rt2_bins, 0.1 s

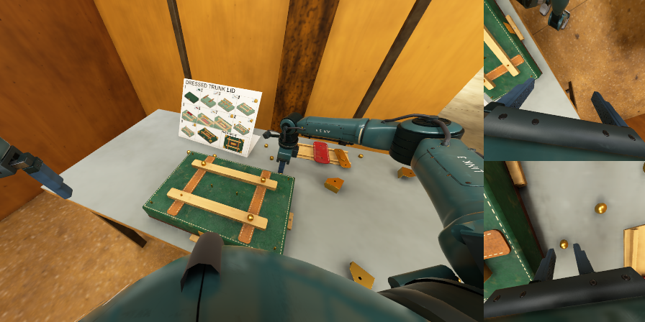R 538 -261 49, -1 -1 -100, 87 -49 0, 35. L 310 331 303, 1 0 -100, -34 94 0, 110. Base. Head -10 45. Camera 109 -14 549, 70 -12 -71, -17 -98 0

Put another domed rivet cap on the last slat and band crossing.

0 128 128 126 128 128 128 174 128 128 128 128 128 128 0 128 128 128 128 128
